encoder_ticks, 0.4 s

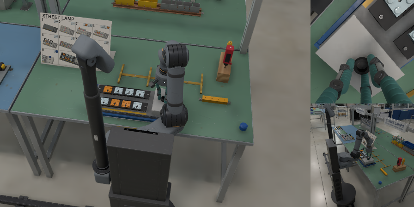R joints 40 -56 9 131 -12 46 3, 426 -32 93, 1 0 -100, -2 100 0, 31. Torso joints 687. Base. Camera -782 -119 1453, 65 7 -76, 15 -99 3
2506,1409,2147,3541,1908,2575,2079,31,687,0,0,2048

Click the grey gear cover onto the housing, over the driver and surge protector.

2505,1410,2169,3548,1916,2545,2088,23,686,0,0,2048
